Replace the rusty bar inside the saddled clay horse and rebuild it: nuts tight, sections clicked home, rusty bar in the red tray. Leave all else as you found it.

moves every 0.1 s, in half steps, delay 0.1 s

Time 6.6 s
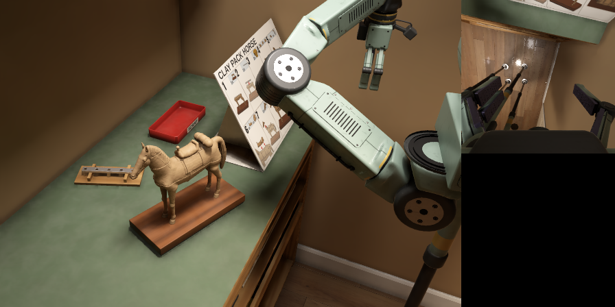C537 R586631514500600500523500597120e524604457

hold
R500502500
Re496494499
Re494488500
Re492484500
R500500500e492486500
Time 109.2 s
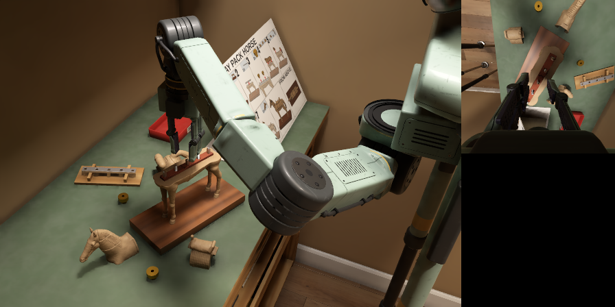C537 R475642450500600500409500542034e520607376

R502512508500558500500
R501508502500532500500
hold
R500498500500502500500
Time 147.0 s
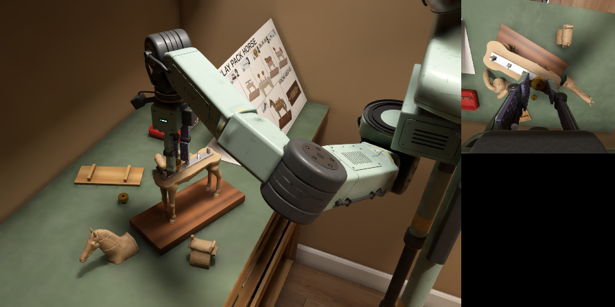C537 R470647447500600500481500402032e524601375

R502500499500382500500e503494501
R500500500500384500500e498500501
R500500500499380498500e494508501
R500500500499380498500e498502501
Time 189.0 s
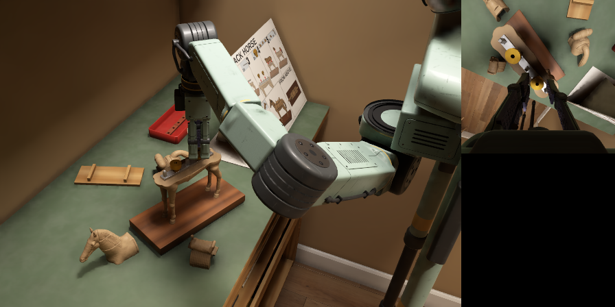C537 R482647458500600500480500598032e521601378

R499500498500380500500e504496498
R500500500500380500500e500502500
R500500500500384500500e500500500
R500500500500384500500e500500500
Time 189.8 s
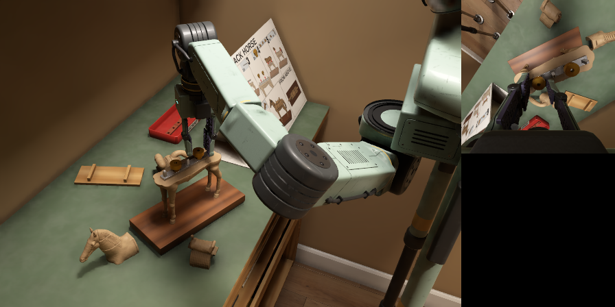C537 R481647458500600500410500457032e521600378

R500500500500384500500e500500500
R500500500500384500500e498502501
R501498502500382500500e496506500
R501500502499384498500e504492503
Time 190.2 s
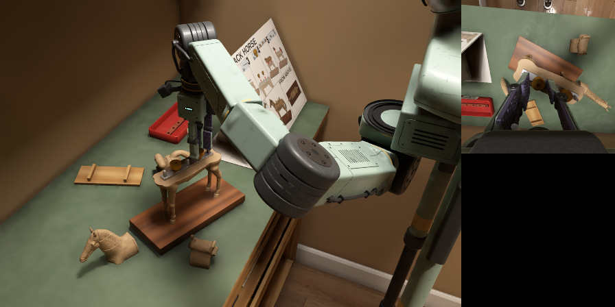C537 R482647458500600500477500403032e521601378

R500500500499384498500e503494501
R502500499498382501500e497504499
R500500500498384501500e500498500
R500500500500382500500e500500500
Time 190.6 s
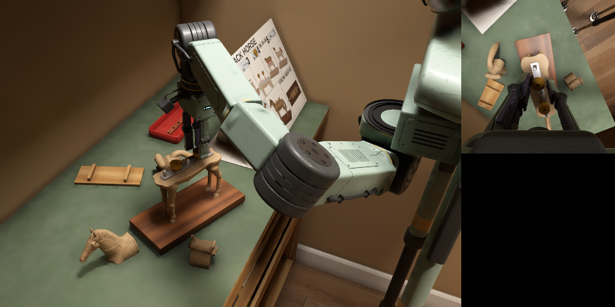C537 R482647458500600500561500421032e521601378

R500498500500382500500e510484502
R500500500500410500484
R500500500500458500500
hold
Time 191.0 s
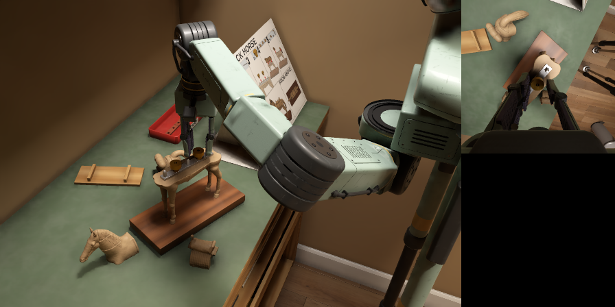C537 R482647458500600500600500491030e523597378

hold
R503500501500500500500
hold
R503500501500500500490
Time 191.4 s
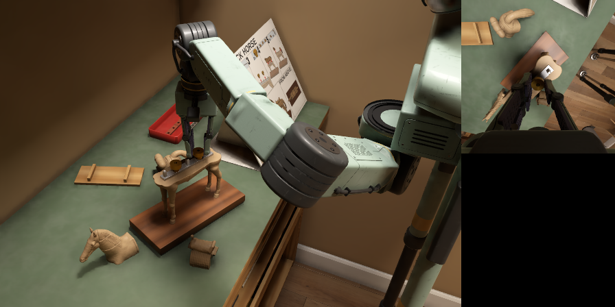C537 R482647458500600500600500496023e524596379

hold
hold
hold
hold
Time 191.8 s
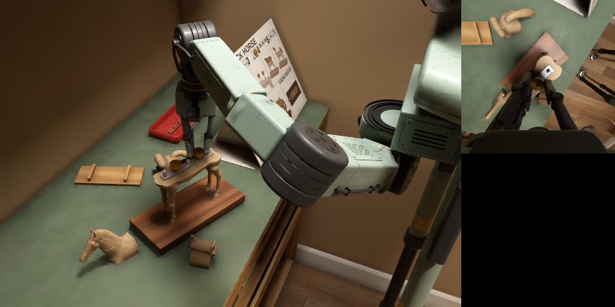C537 R482647458500600500600500496023e524596379

hold
R503500501500552500500
R503500501500602500500
R500500500502618499500
R500500500502618499500e466562498
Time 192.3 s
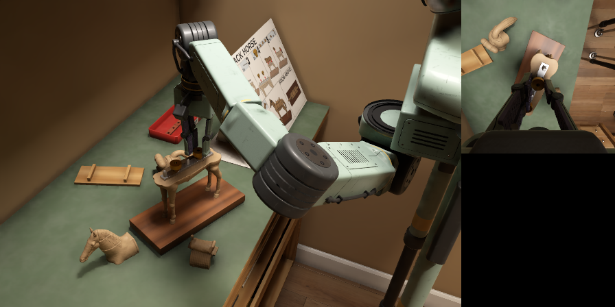C537 R482647458499600500587500451023e521601378

R500500500500620500500e479538501
R501500502500620500500e488518503
R501500502500618500500e498502501
R499500503502618499500e498502501
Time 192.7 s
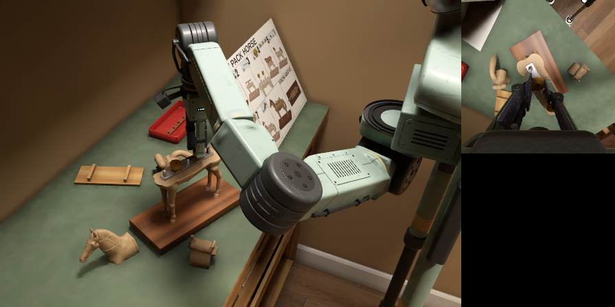C537 R482647458499600500515500401023e517609378

R499500503502618499500e496504502
R499500503500618500500e503492501
R499500503502620499500e498502501
R499500503502618499500e498502501
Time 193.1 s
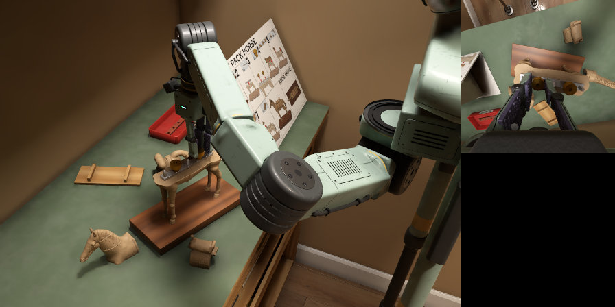C537 R481647457500600500432500426023e517609378

R500500504502620499500e498500501
R500500504502618499500e498502501
R500500504502616499500e503494501
R502500504502620499500e500500500
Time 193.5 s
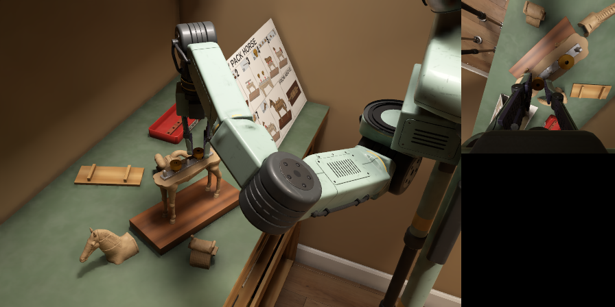C537 R481647457499600499400500507023e516609378

R502500504502620499500e496504502
R502500504501618497500e498502501
R502500504501620497500e498502501
R502500504501620497500e501496502
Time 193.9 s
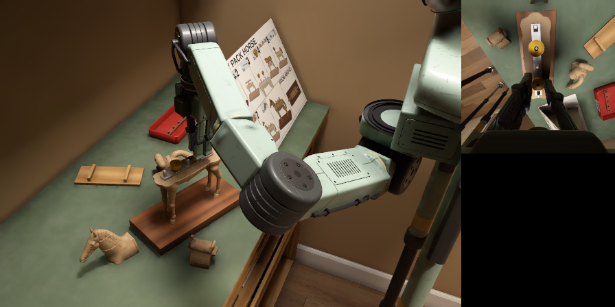C537 R481647458499600500444500583023e517609378

R504500503500618500500e501496502
R504500503500618500500e496504502
R504500503499618498500e498500501
R504500503499610498515e496504502
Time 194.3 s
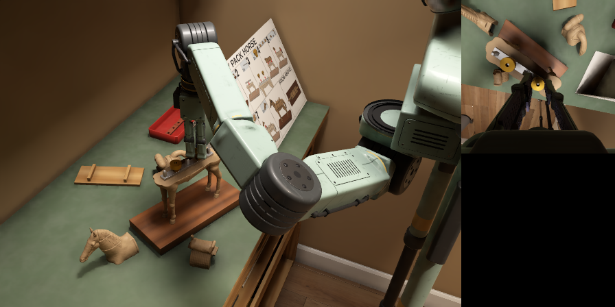C537 R481647458499600500529500596023e517609378

R504500503500570500509
hold
hold
R500500500499492498500
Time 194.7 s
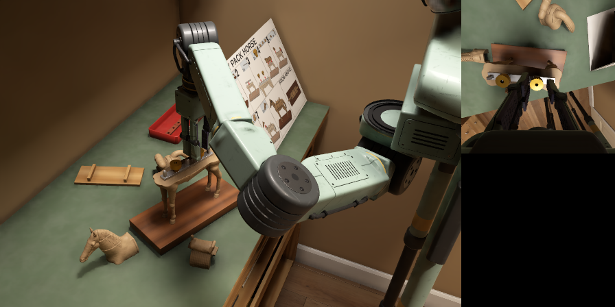C537 R482647458499600500566500575032e516611378

R500500500499450498500
R500500500500406500500e523456498
R499500498500386500500
R499500498500382500500e522464500
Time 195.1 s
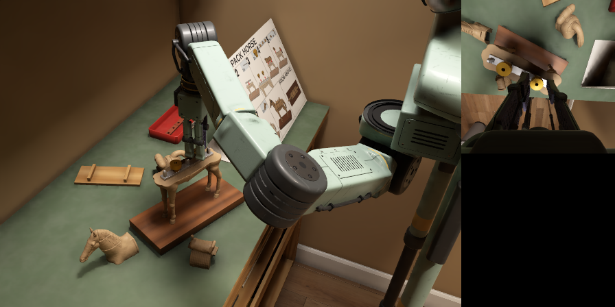C537 R482647458500600500523500597032e518606378

R500500500500382500500e512482501
R498498501500384500500e502498499
R500498500500382500500e502498499
R500500500500382500500e504496498
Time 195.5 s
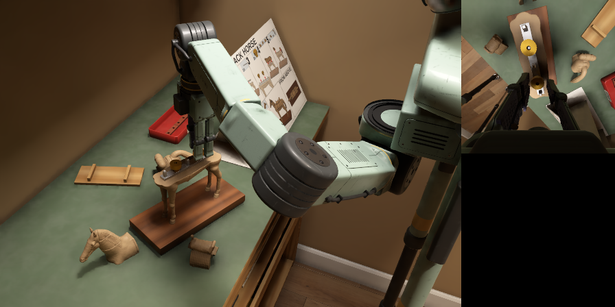C537 R482647458500600500439500579032e521601378

R499500498498380501500e501502497
R499500498498382501500e497506499
R500500500500382500500e501502497
R500500500500384500500e501502497
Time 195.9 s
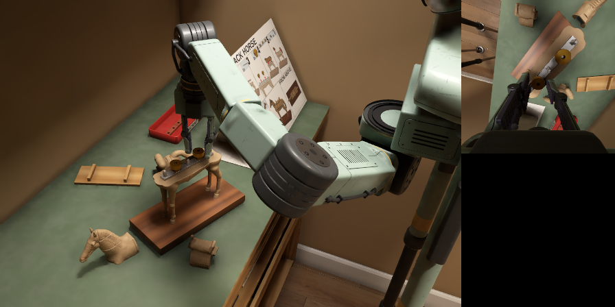C537 R481647458500600500400500501032e521601378

R502500499500382500500e502498499
R500500500500382500500e504494500
R500500500500382500500e500500500
R500500500500384500500e497506499
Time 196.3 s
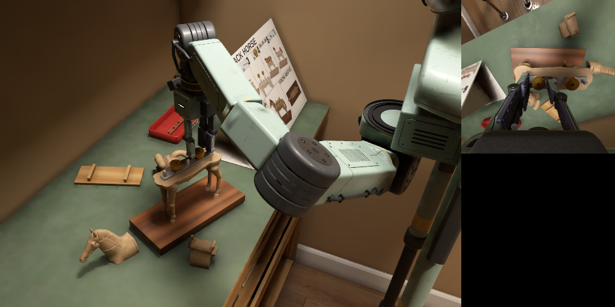C537 R482647458500600500437500423032e522600378

R500500500500382500500e500500500
R502500499500382500500e500500500
R502500499499382498500e501496502
R500500500499382498500e504492503
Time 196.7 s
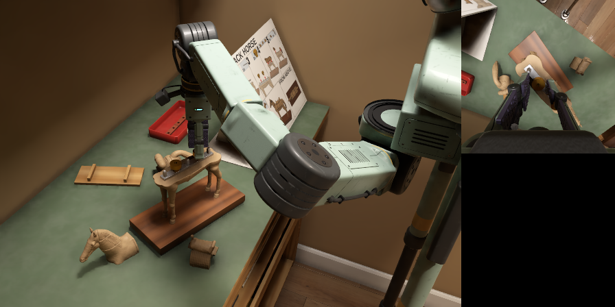C537 R482647458500600500521500402032e522601378

R501500502498382501500e498500501
R501500502498384501500e496506500
R500500500500384500500e503494501
R500500500500390500484
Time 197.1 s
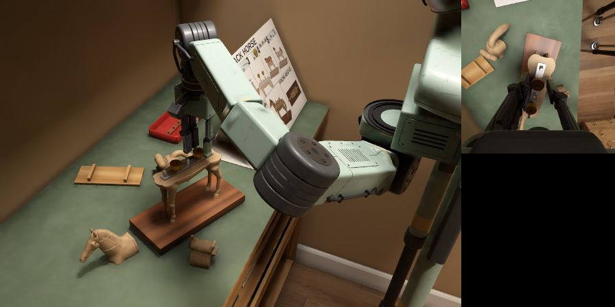C537 R482647458500600500589500455032e521600378

R500498500500430500500
hold
hold
hold
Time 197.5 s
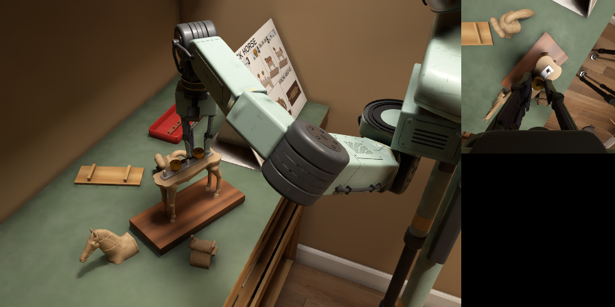C537 R482647458500600500600500496024e524595379

R502500499500500500500
hold
R502500499500500500490
R502500499500510500500
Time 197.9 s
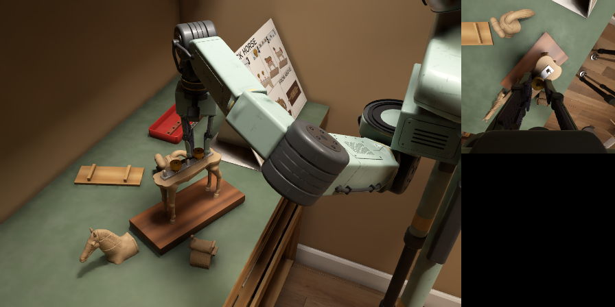C537 R482647458500600500600500496023e524595379

R502500499500550500500
R502500499500594500500e471552494
R502500499500614500500
R500500500500620500500
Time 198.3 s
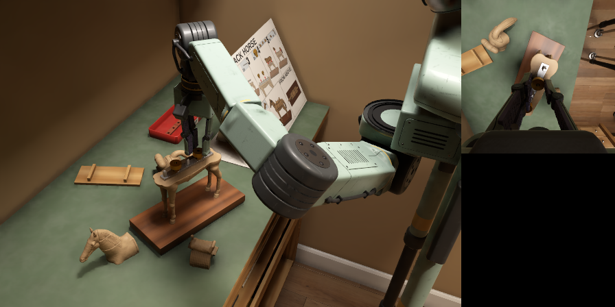C537 R482647458500600500587500451023e521601378

R500502500500620500500e479540501
R500502500502618499500e489522501
R498502501502616499500e502498499
R498502501500618500500e500498500
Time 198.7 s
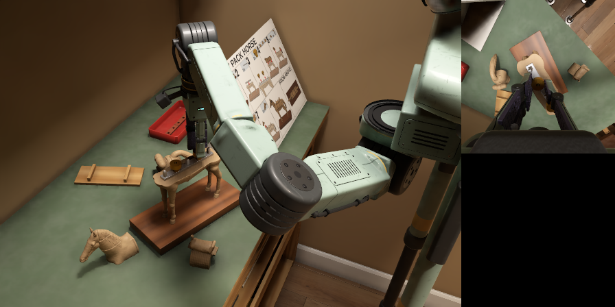C537 R482647458500600500516500401023e517609378

R499502503500620500500e496504502
R499502503502618499500e498502501
R499502503502620499500e500500500
R500502504502618499500e501496502
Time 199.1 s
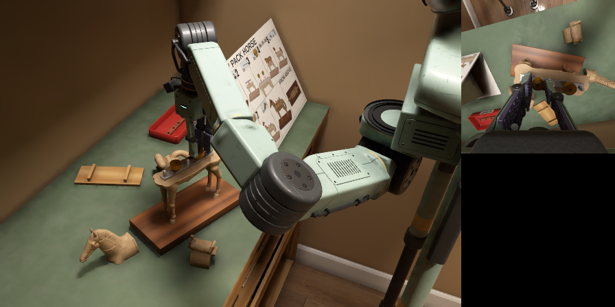C537 R482647457500600499432500427023e517609378

R500502504502618499500e500500500
R500502504502620499500e496506502
R501502506502618499500e498502501
R501502506502618499500e498502501
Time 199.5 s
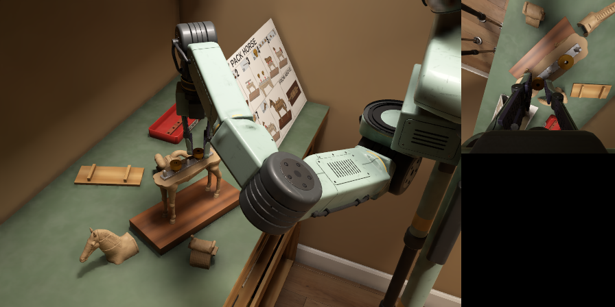C537 R481647457499600499400499508023e517609378

R503502505501618497500e498500501
R503502505501618497500e500498500
R503502505501616497500e496506502
R504502505501620497500e498502501
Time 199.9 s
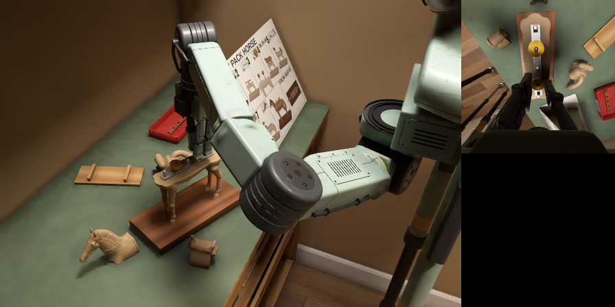C537 R481647457499600500444500583023e517609378

R504502505501618497500e501496502
R504502503502618499500e500500500
R504502503502618499500e500500500
R502502504500616500500e495506503
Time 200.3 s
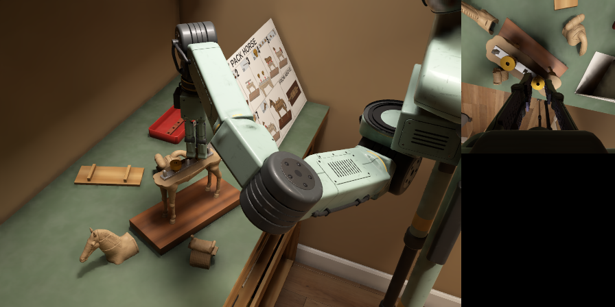C537 R482647458500600500528500596023e517609378

R502502504500578500500
R502502504502540499500
R502500504502518499500
hold
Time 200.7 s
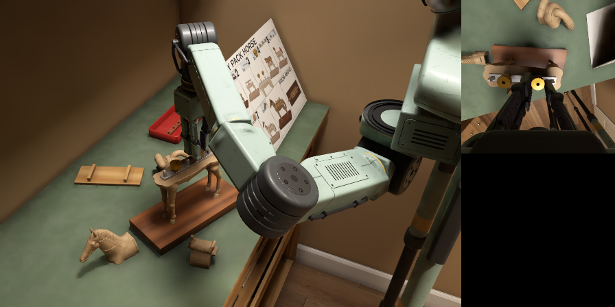C537 R482647458500600500570500572023e516611378

hold
R502500504500502500515
R502500504500500500510
hold
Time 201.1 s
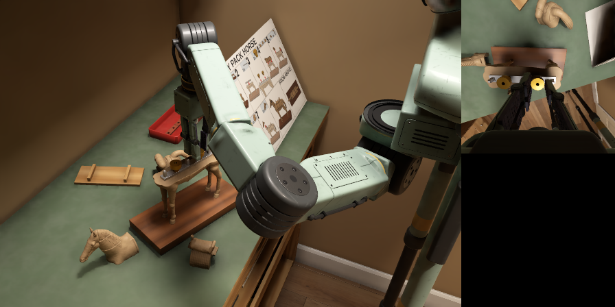C537 R482647458500600500571501571027e515611378

hold
hold
hold
R498486501497490495504
R492474506492476488513
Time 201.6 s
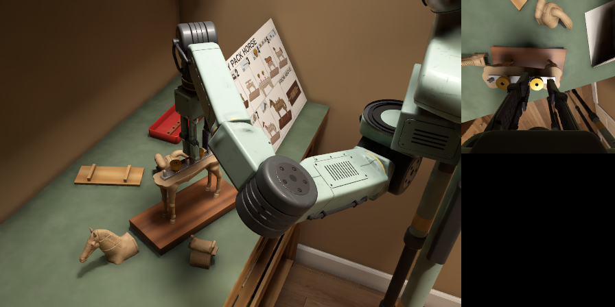C537 R482647458500600500570500571033e515611378

R479476521487458482500
R462486536484446475518
R444500551484440470500
R432514561487440468510e442496603
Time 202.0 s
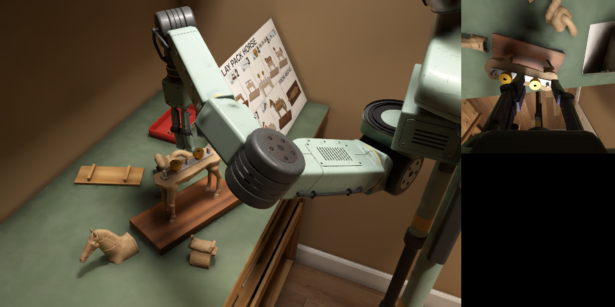C537 R477642462515599493547499588053e510604390

R431530564493444470500
R433542560496448473512
R440556555499450474500
R446568550503448474512
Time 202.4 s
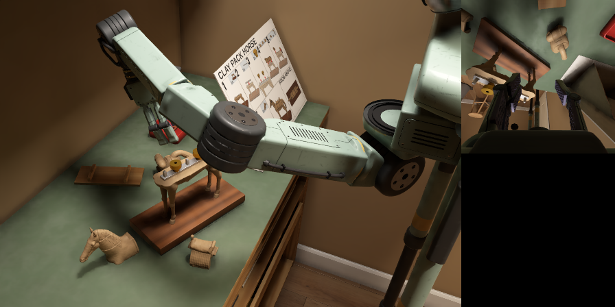C537 R462648476540591498505500600067e497608411

R457580540506450475500
R470588530507454477506
R484580517506466484500
R494560507506480493500
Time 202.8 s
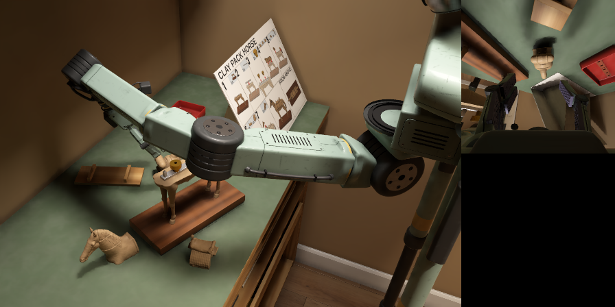C537 R453664485555581518468501595080e491622420

R500532500504490498500
R499510498
R500502500
hold
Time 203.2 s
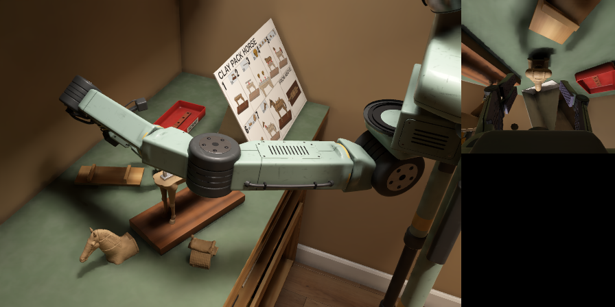C537 R452672486556578526459500591080e491628417

R500500500
hold
hold
hold
R515522508500500500495e502502490
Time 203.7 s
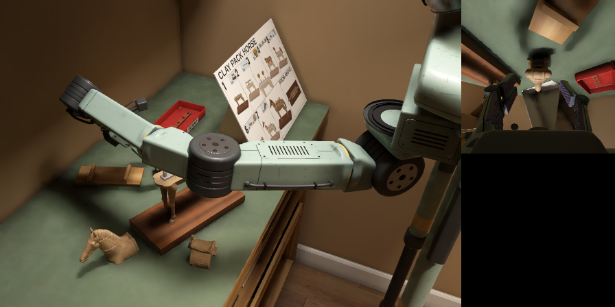C537 R452672486556579526459500591080e491628417

R531542514500500500491
R536550516
R531544514500500500493
R523534511
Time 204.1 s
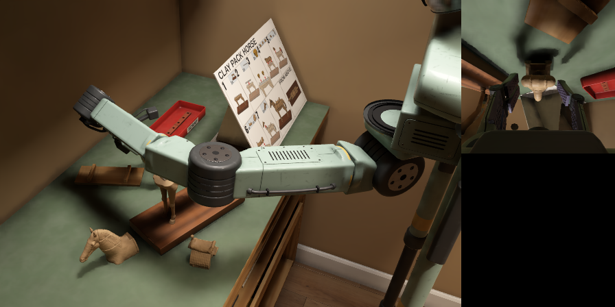C537 R458681489556579525459500591070e491630414

R517524508
R508510503
R503502501
R500500500
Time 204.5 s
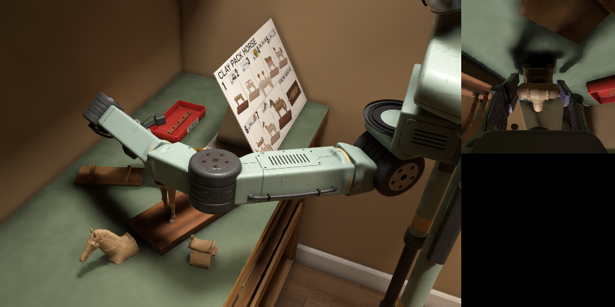C537 R461685490556579525459500591069e492633412

R500500500502500499478
hold
hold
hold
hold
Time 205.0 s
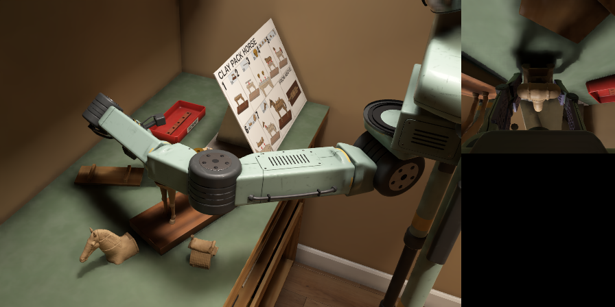C537 R461685490556578526459499591056e492633412

hold
hold
hold
hold
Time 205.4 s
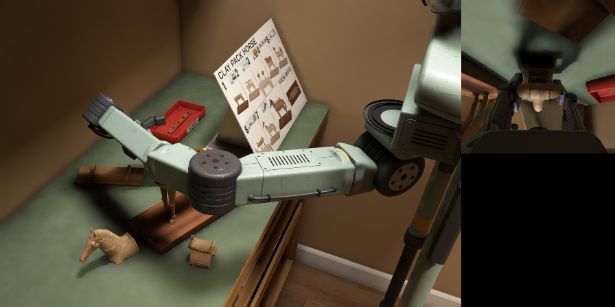C537 R461685490556578526459499591056e492633412

hold
R500472500498500501500
R500440500496498502500
R505414496495494509500
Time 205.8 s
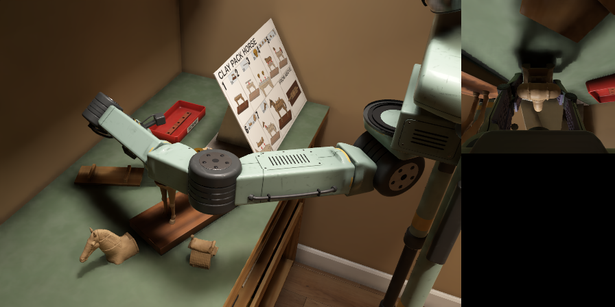C537 R461683490556578526459500591055e492632412

R510400489493492514500e521424475
R517394479491490518500
R527398472490488520500
R537408461488488521500
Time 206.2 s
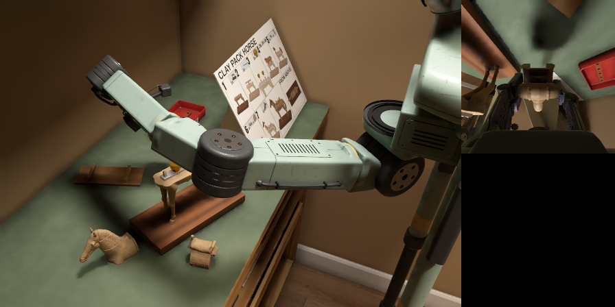C537 R464662488546585524454500589055e496617407

R548416451485486520500e553434444
R555428443483484521500e557452438
R559440439482484524500e555472434
R559460439480486523500e548490442
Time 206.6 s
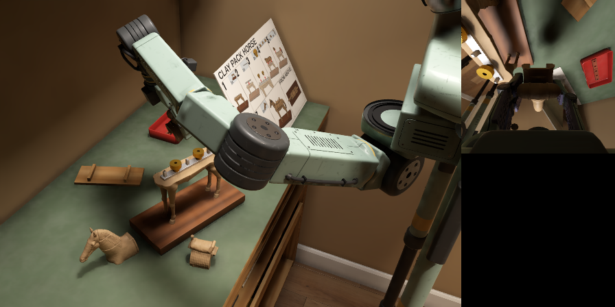C537 R473644477527594519444500583055e508602393

R554476441480484523500e545492450
R542494453480484523500e543484464
R530508466478484519500e528486480
R516518482484490512500e505504491
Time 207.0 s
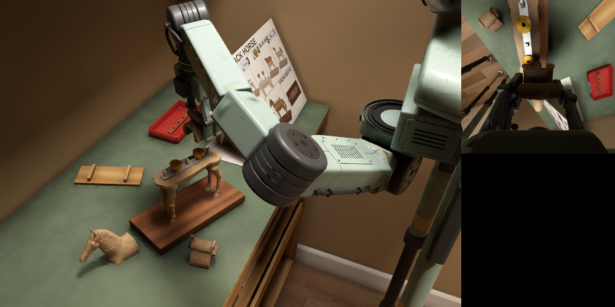C537 R485638465507599507434499575055e519599382

R504520494492496506500e494512496
R499512498e493512499
R500504500500498500500
hold
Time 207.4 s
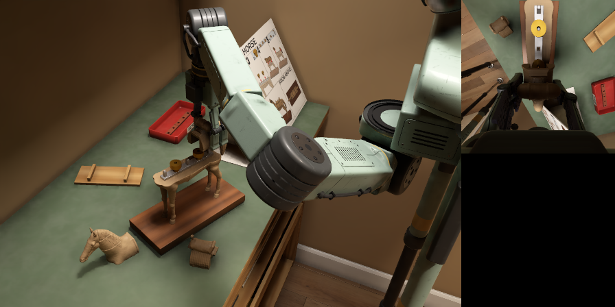C537 R487642463500600500431500572055e519600381

hold
hold
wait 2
R500518500501502502500
R499534498504502503500
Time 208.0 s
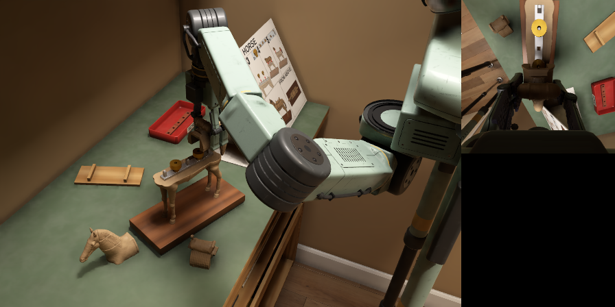C537 R487642463500600500430500572055e519600381

R499536498
R500524500
R500512500
hold
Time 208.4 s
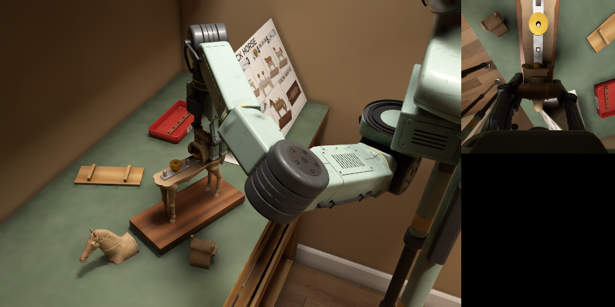C537 R487649463499600501431498572055e519604379

R500500500
hold
R500500500
R500506500
R500514500
R500516500
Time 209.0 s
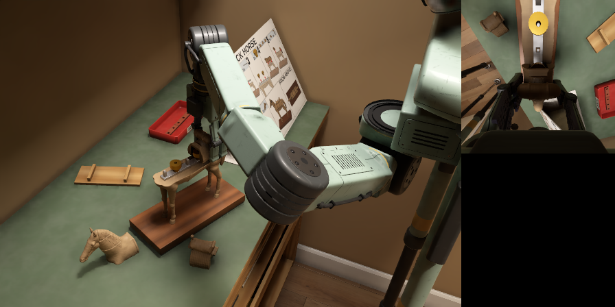C537 R487650463499600501431498572055e518605378

R500514500
R500510500
hold
R500502500
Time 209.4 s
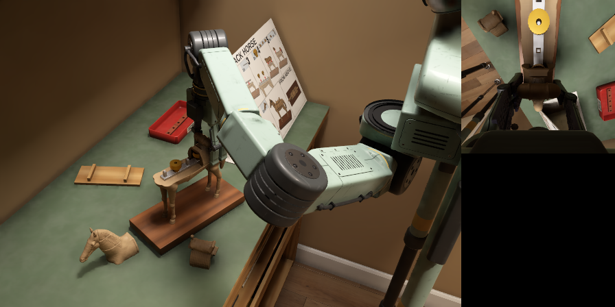C537 R487652463499600501431499572055e518606378

R501496502
hold
R501494502
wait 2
R500498500
R500500500500502500517
hold
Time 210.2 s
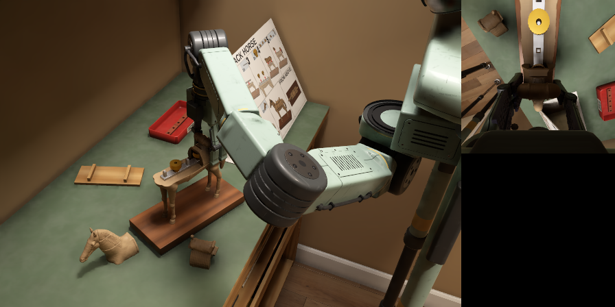C537 R487652463499600501431499572055e518606378

hold
hold
hold
hold
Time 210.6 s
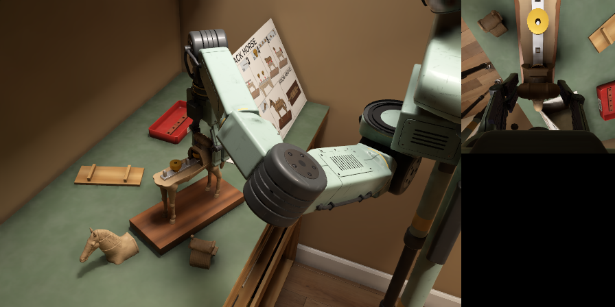C537 R487652463499600501431499573073e518606378

hold
hold
R500472500
R498442501
R496430497
